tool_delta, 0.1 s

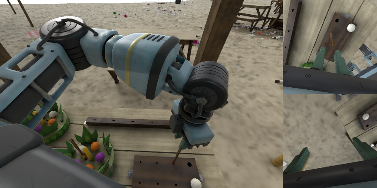R 398 234 20, 0 100 0, -92 0 38, 110. L 117 347 179, 0 100 1, 17 1 -99, 24. Base. Head 23 42. Camera 569, 0 67 74, 100 0 0

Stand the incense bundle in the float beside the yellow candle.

R500501500 L507503504500501500500 B500500500
